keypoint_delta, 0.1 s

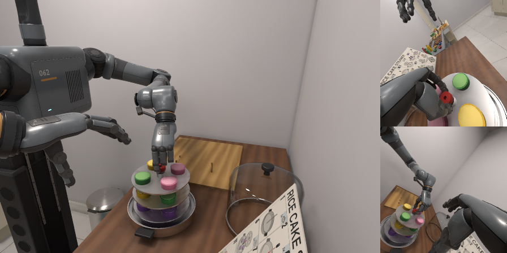R -184 212 391, 35 86 37, 60 -51 62, 96, tips 17 -13 122, 29 106 123, 6 107 125, -18 107 121. L -85 366 616, 3 100 1, -3 -1 100, 14, tips 17 -24 124, 25 -64 125, 6 -45 63, -14 -43 57. Base. Camera 544, 0 35 94, 100 -1 0

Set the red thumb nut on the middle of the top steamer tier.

R501500500500501499500501499 L503500498507500484489500514t502484496i499514495m500500500r500500500 B500500500
